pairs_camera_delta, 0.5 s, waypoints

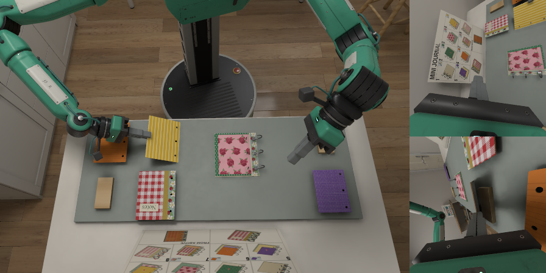R -191 -4 965, 89 16 42, -45 34 82, 1. L 211 51 692, -51 70 50, 13 -51 85, 0. Base. Camera 953, -4 -38 -92

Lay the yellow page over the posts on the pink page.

R: position x=+26 y=-3 z=-23 rotation rx=+0.0 ry=-0.1 rz=+0.0 grip=-1 | L: position x=+0 y=+0 z=+0 rotation rx=+0.0 ry=-0.1 rz=+0.0 grip=+1 | base forward=+0 left=+0 turn_left=+0.0
